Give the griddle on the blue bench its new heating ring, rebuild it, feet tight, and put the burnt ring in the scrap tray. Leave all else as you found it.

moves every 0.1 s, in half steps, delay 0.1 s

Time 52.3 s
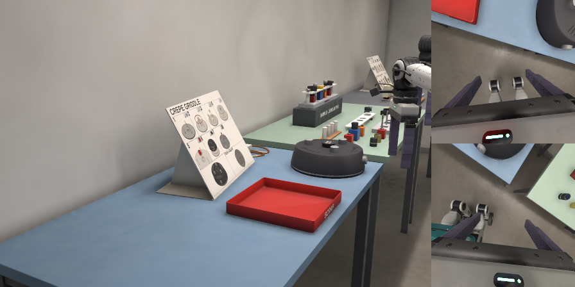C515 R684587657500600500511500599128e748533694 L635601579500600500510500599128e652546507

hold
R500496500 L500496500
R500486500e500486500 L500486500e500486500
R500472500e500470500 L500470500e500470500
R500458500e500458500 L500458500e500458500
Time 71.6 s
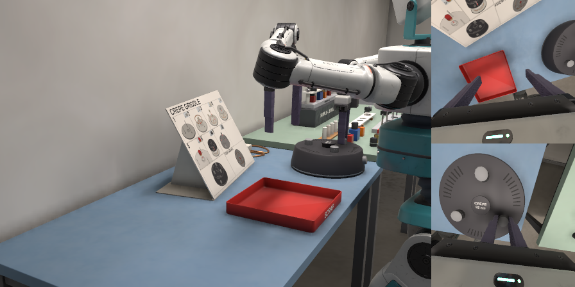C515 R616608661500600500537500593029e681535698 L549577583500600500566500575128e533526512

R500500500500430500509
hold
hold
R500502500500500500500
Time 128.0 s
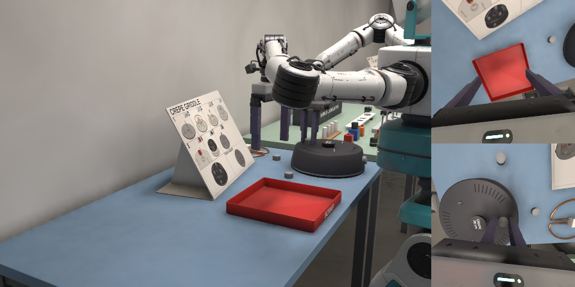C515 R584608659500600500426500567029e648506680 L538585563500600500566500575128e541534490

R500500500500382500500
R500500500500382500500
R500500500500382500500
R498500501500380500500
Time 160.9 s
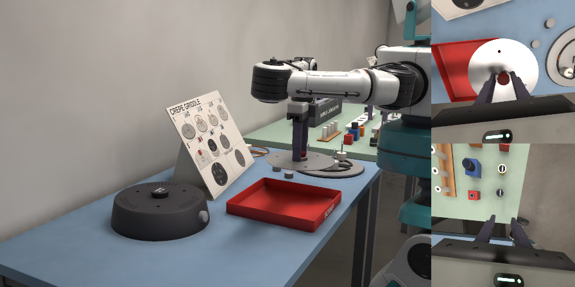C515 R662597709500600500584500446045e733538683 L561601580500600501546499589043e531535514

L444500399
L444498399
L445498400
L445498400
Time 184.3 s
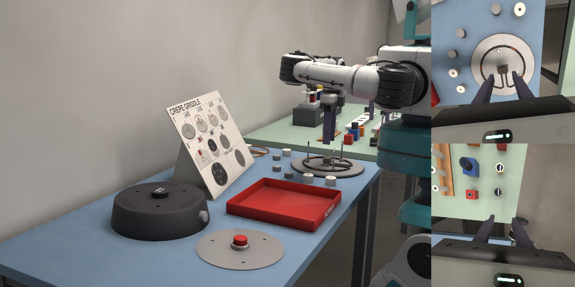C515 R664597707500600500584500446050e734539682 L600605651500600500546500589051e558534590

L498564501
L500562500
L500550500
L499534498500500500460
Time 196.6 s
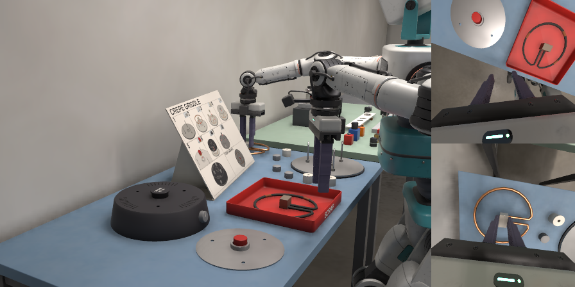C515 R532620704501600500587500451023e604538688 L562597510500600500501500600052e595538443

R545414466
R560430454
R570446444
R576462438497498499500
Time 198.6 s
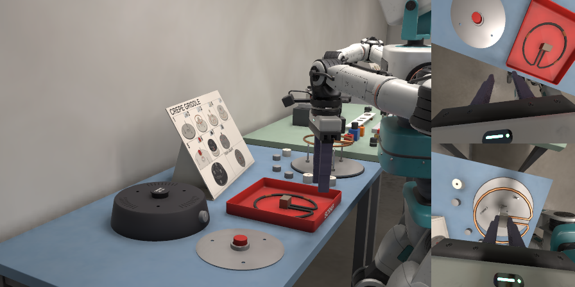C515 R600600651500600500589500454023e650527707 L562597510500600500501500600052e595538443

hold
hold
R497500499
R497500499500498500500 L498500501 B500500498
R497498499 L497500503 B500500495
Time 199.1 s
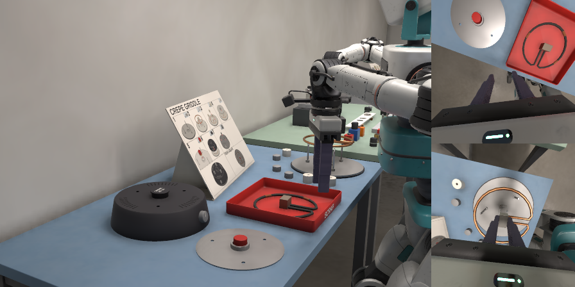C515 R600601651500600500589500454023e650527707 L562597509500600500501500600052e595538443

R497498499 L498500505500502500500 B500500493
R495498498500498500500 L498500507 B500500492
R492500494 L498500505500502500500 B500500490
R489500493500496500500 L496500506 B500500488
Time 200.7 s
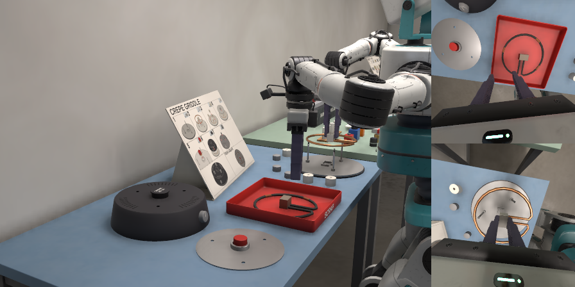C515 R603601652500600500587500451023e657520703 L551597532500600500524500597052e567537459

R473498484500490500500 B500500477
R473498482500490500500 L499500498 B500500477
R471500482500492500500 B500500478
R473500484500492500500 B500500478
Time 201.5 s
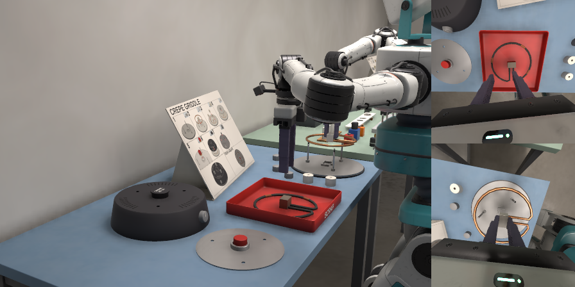C515 R603601652500600500588500452023e660517699 L547597546500600500537500593052e554538472

R480500486501494502500 L502500495 B500500485
R481500487500494500500 L502500495500498500500 B500500487
R482498489500494500500 L500500494 B500500489
R484498491500494500500 L500500494500498500500 B500500491
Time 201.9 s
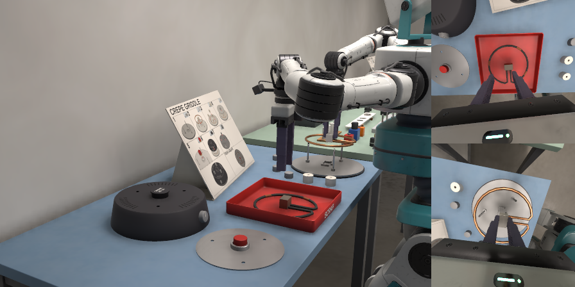C515 R602601652500600500588500452023e660517697 L546597550500600500540500592052e550538475

R489500491500496500500 L502500493 B500500493
R492500494500496500500 L502500493500498500500 B500500495
R492498496 L502500493
R492498496500498500500 L502500493500498500500
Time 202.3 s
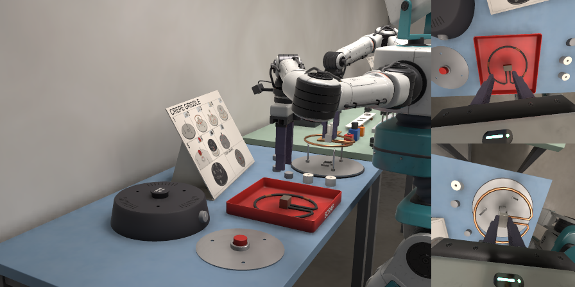C515 R601601651500600500588500453023e659517696 L546597551500600500541500591052e549538476

R494498496500498500500 L502500493
R497500497 L501500496
hold
L499500498500498500500
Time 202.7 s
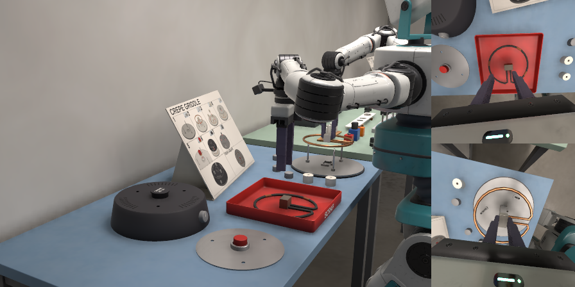C515 R600600650500600500589500454023e658517695 L546597549500600500540500592052e550538475

R499498498
hold
R500498500
hold
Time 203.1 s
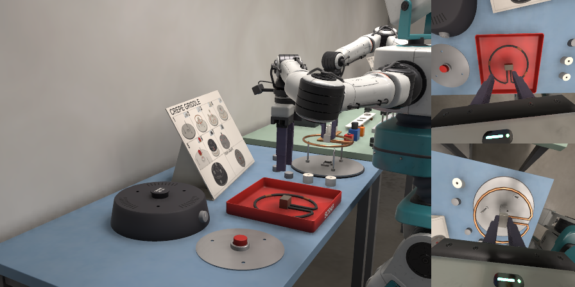C515 R600600650500600500589500454023e658517695 L546597549500600500539500592052e551538475

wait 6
R503502501500498500500
R504512501500496500500
R504544501
R503576501
R500584500
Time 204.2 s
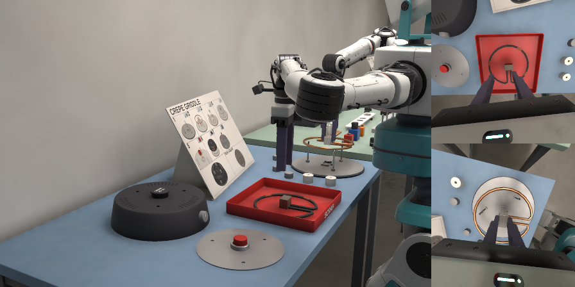C515 R600605651500600500590500456023e657519696 L546597549500600500539500592052e551538475

R500574500
R500550500
R500530500
R500514500e492500496
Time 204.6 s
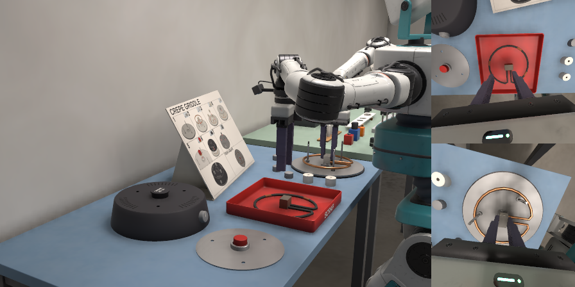C515 R600621651500600500590500456023e654527697 L546597549500600500539500592052e551538475

hold
hold
R500502500500500500529
hold
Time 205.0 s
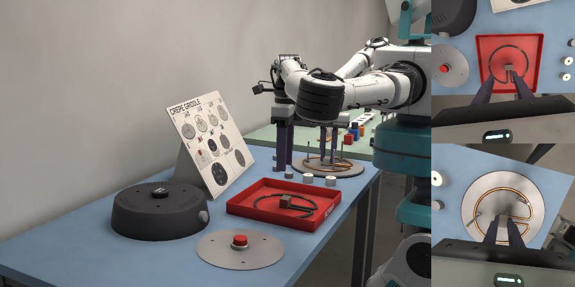C515 R600622651500600500590500456023e653527696 L546597549500600500539500592052e551538475

hold
hold
hold
hold
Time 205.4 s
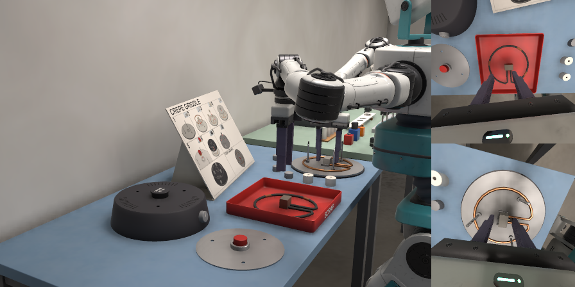C515 R600623651500600500590500456052e653527696 L546597549500600500539500592052e551538475

R500470500
R500438500
R498418501
R496414506500500500497
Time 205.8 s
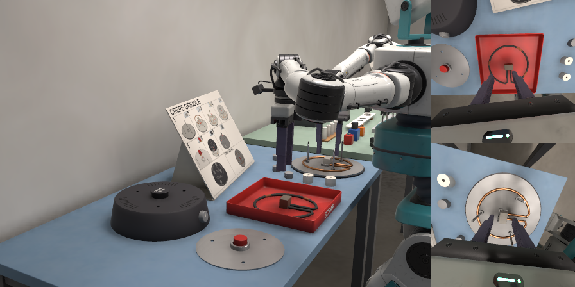C515 R600614651500600500590500456052e655524696 L546597549500600500539500592052e551538475

R476432529
R454456558
R439480576e488498496
R433494582e479504494
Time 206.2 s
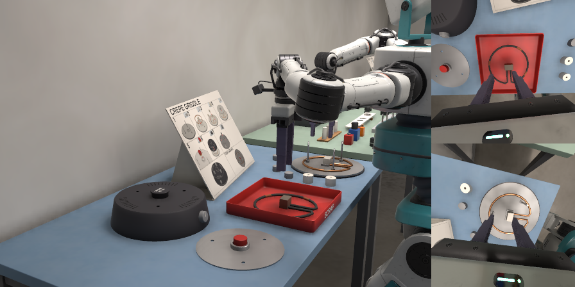C515 R594601659500600499590500456049e658519696 L546597549500600500539500592052e551538475

R431502583e472508493
R432508585
R434520584
R438536578
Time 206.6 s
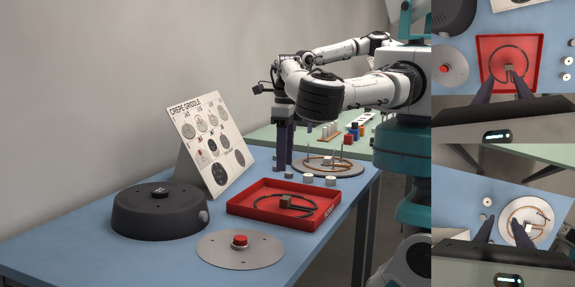C515 R579601677501600499590499456049e652521695 L546597549500600500539500592052e551538475

R450560559
R467576539
R484566520
R494540508
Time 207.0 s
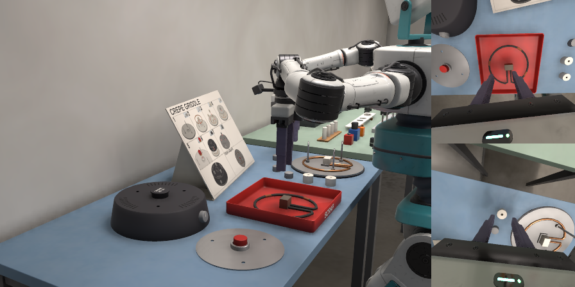C515 R570614688501600499590499456049e643529692 L546597549500600500539500592052e551538475

R498518501
hold
hold
hold
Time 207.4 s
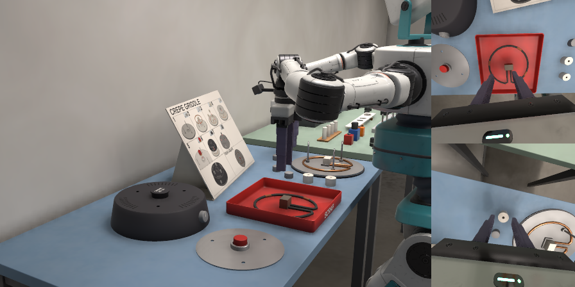C515 R569618688500600500590500456049e642532692 L546597549500600500539500592052e551538475

R502522499
R502542499
R500544500
R500530500500500500460
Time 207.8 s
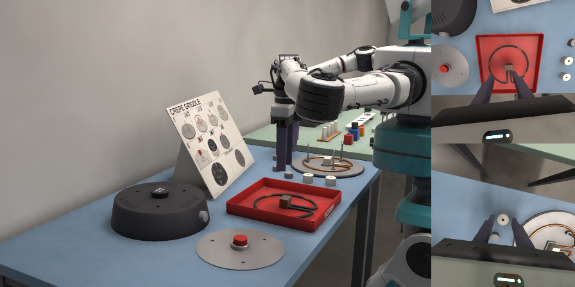C515 R570623688500600500590500456049e642534692 L546597549500600500539500592052e551538475

R500516500500500500460
R500508500500500500460
hold
R500500500500500500460
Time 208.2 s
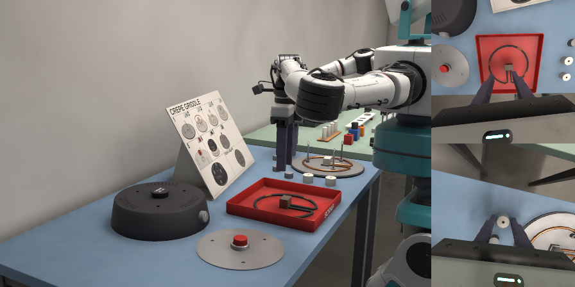C515 R569627688500600500590500456035e641537692 L546597549500600500539500592052e551538475

R500500500500500500490
R500500500500500500490
R500500500500500500490
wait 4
R500492500
R502478499
R501448497
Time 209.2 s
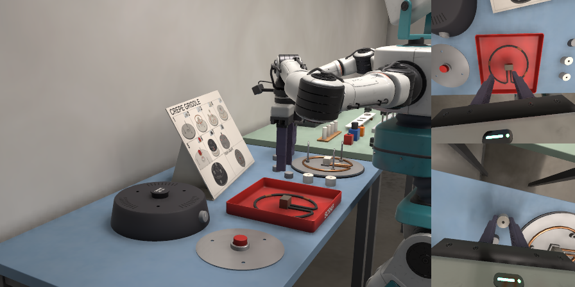C515 R569626688500600500590500456033e641537692 L546597549500600500539500592052e551538475

R502422495e509454501
R507406485
R514408472
R522422454
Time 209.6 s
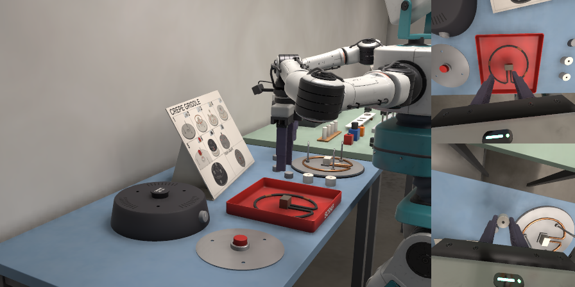C515 R571609686499600500590500456033e644528692 L546597549500600500539500592052e551538475

R530438439
R537464424
R542488414
R542506414
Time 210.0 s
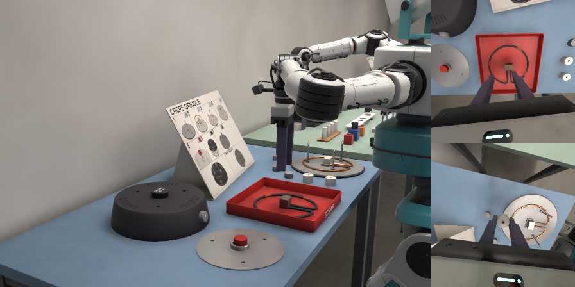C515 R578598672499600500590501456033e649520693 L546597549500600500539500592052e551538475

R537514424e501490497
R524524454
R509530484
R499522498
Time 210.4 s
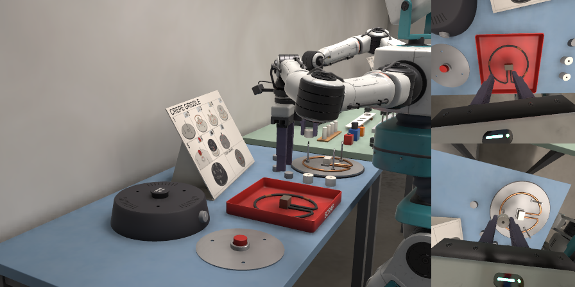C515 R585601659500600500590500456033e650518693 L546597549500600500539500592052e551538475

hold
hold
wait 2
R500502500
R498504501
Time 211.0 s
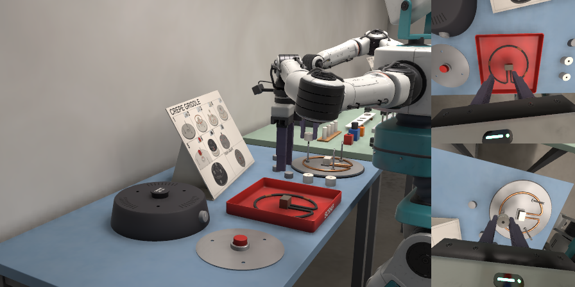C515 R584603659500600500590500456033e649520693 L546597549500600500539500592052e551538475

R498512501
R500516500
R500512500
hold
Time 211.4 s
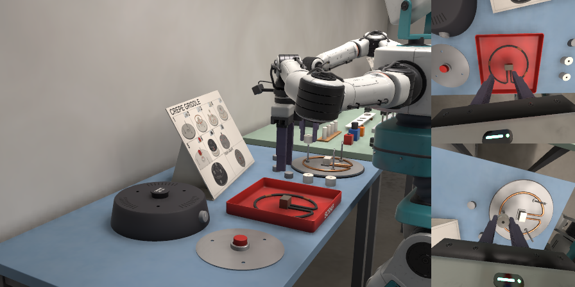C515 R584606659500600500590500456033e649521693 L546597549500600500539500592052e551538475

hold
hold
R500540500
R500578500
R500588500
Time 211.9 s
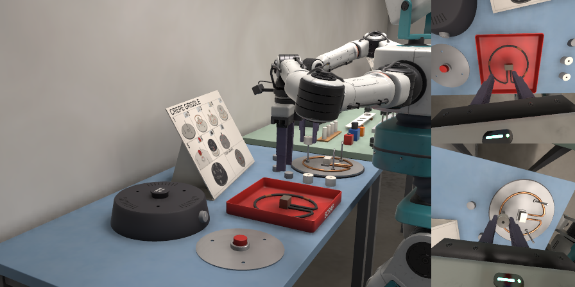C515 R584608659500600500590500456033e648522693 L546597549500600500539500592052e551538475

R498558501501500502517
R500528500501500502500
R500510500
hold
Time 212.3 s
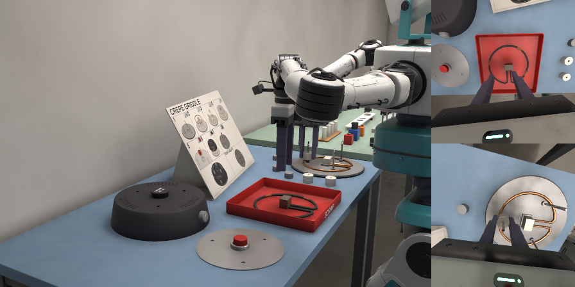C515 R584622659500600500590500456033e646529694 L546597549500600500539500592052e551538475

hold
hold
R500500500
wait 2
R500472500e504480499
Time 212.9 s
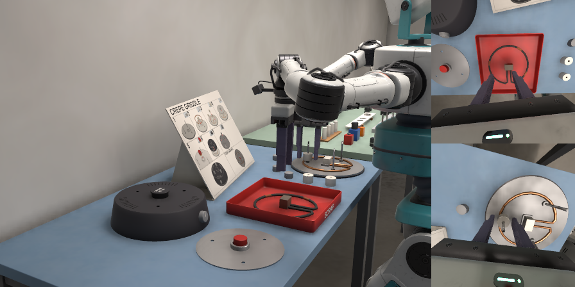C515 R584622659500600500590500456050e646529694 L546597549500600500539500592052e551538475

R500440500e510464499
R500418500e514458497
R499414492
R493430460
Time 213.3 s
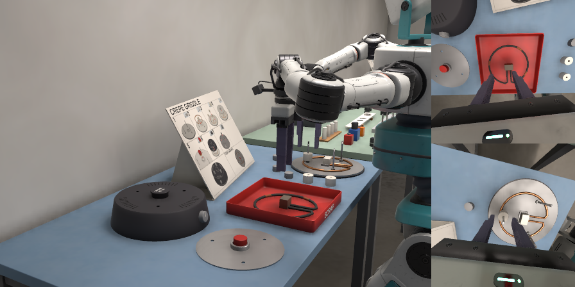C515 R584609659500600500590500456050e648523693 L546597549500600500539500592052e551538475

R487454424
R482478403
R481494395
R480504393e431488447
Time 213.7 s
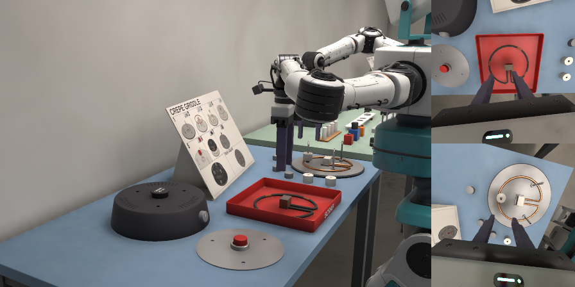C515 R581600642500600500590500456050e641517688 L546597549500600500539500592052e551538475

R480508393
R479518395
R482534403
R487558424
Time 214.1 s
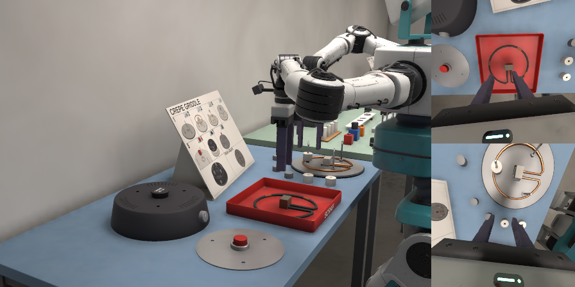C515 R577603619500600500590500456050e626516675 L546597549500600500539500592052e551538475

R491574450
R496562476
R497538492
R500516500
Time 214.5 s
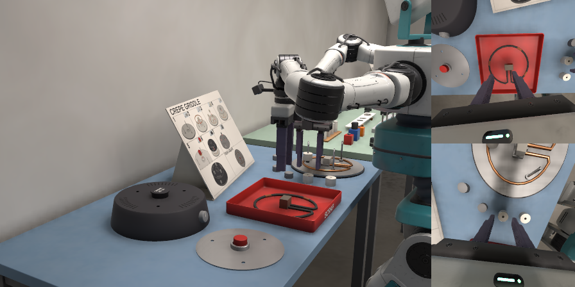C515 R575616610500600500590500456050e617523667 L546597549500600500539500592052e551538475

hold
hold
R500500500
R500504500
R501522502
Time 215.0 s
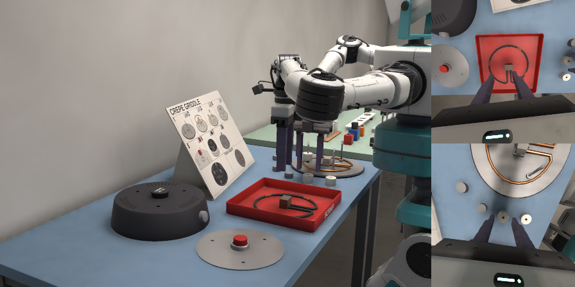C515 R575618610500600500590500456050e617524667 L546597549500600500539500592052e551538475

R501542502
R500542500
R500530500500500500460
R500516500500500500460
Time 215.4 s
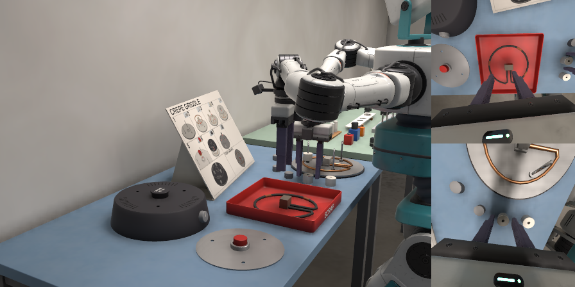C515 R575624610500600500590500456050e616528667 L546597549500600500539500592052e551538475

R500508500500500500460
R498502501500500500460
hold
hold
hold
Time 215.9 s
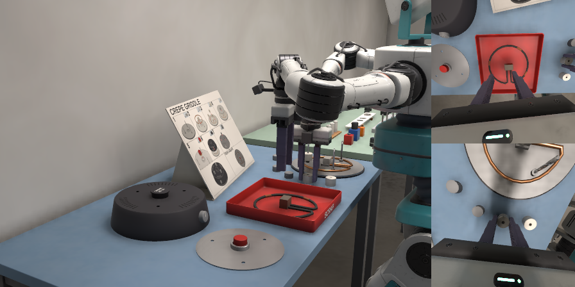C515 R575627610500600500590500456033e615530666 L546597549500600500539500592052e551538475

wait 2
R500494500
R501480502
R503448501
R506420504e518448509
R515406512
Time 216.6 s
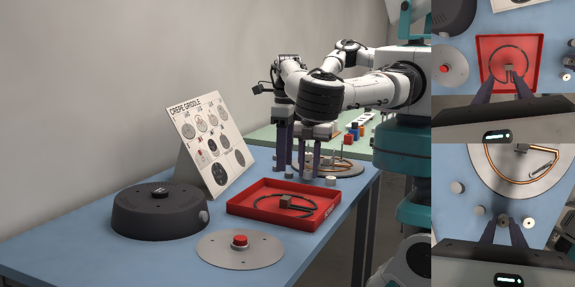C515 R575621610500600500590500456033e616527667 L546597549500600500539500592052e551538475

R524406521
R541422535
R555440549
R567466560
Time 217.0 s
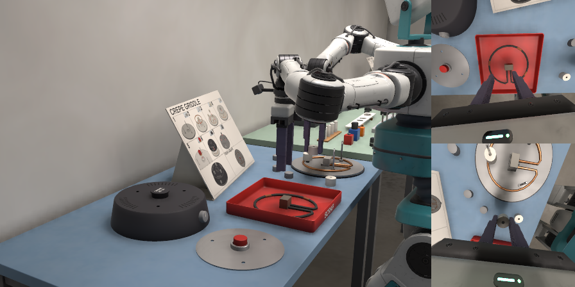C515 R581602615500600500590500456033e625515673 L546597549500600500539500592052e551538475

R574488563
R574506563
R566516558e571504548
R540526537e538506525
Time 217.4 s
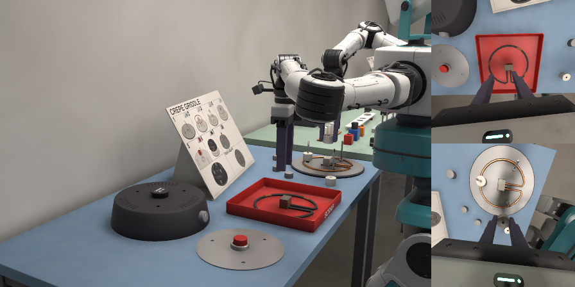C515 R596598628499600499590500456033e641513686 L546597549500600500539500592052e551538475

R515530512
R501522502
hold
hold
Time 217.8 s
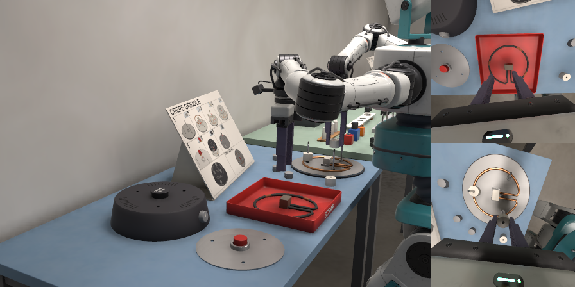C515 R601603633500600500590500456033e646514690 L546597549500600500539500592052e551538475

hold
hold
R499504498
R499510498
R500512500
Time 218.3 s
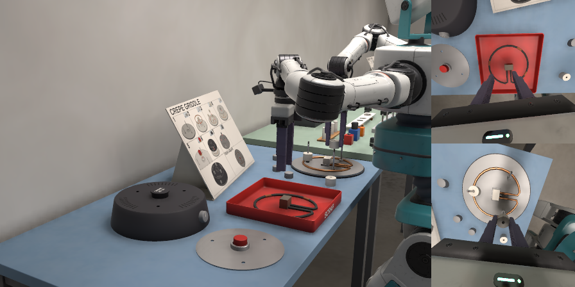C515 R601604633500600500590500456033e645515690 L546597549500600500539500592052e551538475

R500512500
hold
hold
hold
